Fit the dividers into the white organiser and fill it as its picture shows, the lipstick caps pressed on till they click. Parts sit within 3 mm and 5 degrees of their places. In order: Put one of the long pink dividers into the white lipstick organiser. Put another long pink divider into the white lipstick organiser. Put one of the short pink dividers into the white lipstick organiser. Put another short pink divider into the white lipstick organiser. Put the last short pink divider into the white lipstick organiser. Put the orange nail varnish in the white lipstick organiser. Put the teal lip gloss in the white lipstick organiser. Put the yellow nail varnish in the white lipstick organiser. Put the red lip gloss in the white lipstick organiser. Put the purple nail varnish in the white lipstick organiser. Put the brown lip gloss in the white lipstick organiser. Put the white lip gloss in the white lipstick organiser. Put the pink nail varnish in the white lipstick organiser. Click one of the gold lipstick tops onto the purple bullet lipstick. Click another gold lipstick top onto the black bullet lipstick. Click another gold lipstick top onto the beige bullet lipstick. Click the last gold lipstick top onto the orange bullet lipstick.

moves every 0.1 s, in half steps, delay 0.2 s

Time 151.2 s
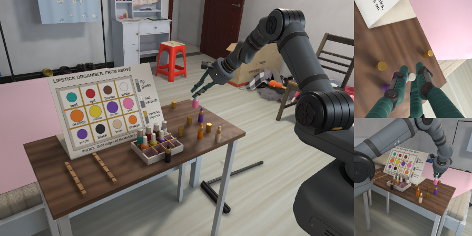C530 R526623512444577531433436538018e581531443

R446498402500482500500
R448496399497482499500
R448496401497484499500
R448498401498484501490
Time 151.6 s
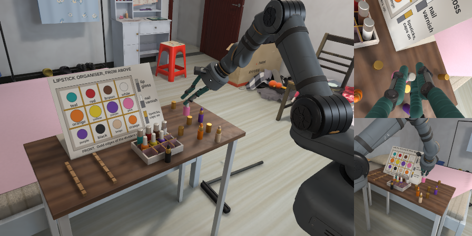C530 R516622493441576525429436530018e574525433

R448504401500482500504
R450512407499482498500
R467536439499488498500
R484552472498492501490
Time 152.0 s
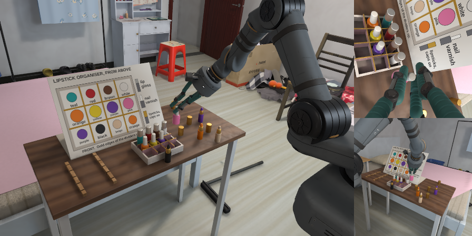C530 R505622472438577518426436521018e567522422

R497538492
R502512499500500500504
hold
R499498498500500500500
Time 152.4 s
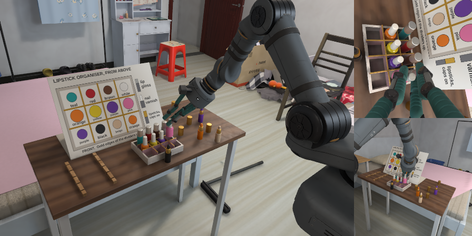C530 R502630466438577514425436518018e564526424

hold
hold
R500500500500500500490
hold
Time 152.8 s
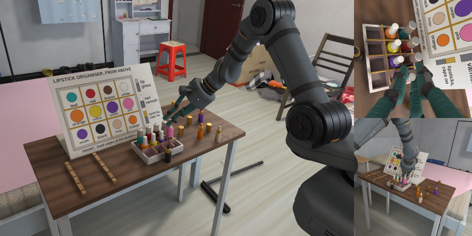C530 R502630466438577514425436518018e564526424

hold
R501500502500500500504
hold
hold
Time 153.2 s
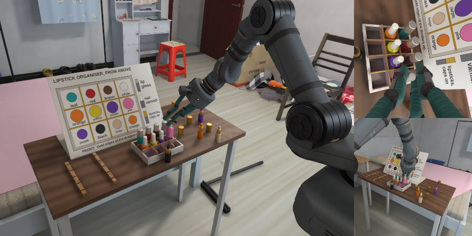C530 R502630466438577514425436518018e564526424

hold
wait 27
R500504500503500501500
R500510500
R500522500503500501490
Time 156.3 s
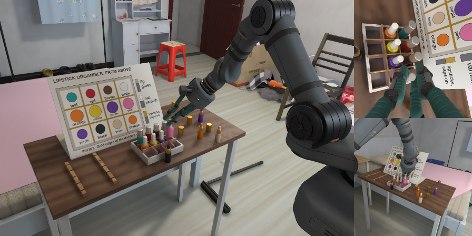C530 R502630466437577515425436517018e563526424

R500530500502500499504
R500534500
R500530500
R500522500500500500490
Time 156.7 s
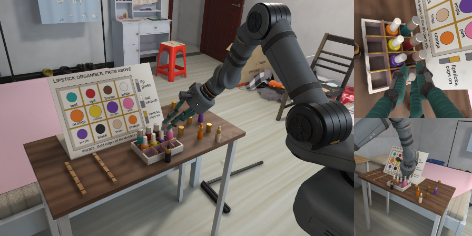C530 R502636466437576515425436517018e562531426

R500516500
R500510500500500500504
R500504500500500500515
R502502499500500500508
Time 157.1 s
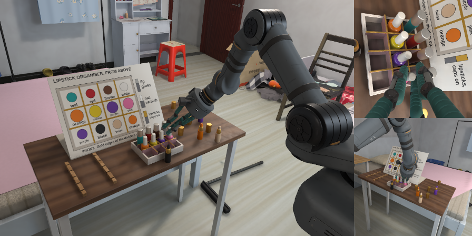C530 R502640466437576515425435516018e561534427

hold
R500500500
hold
hold
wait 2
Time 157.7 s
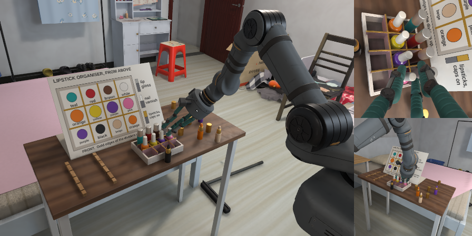C530 R502640466437576515425435516026e561534427

hold
R502500499
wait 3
R500486500
R501468502500502500513
R503448503499504498500
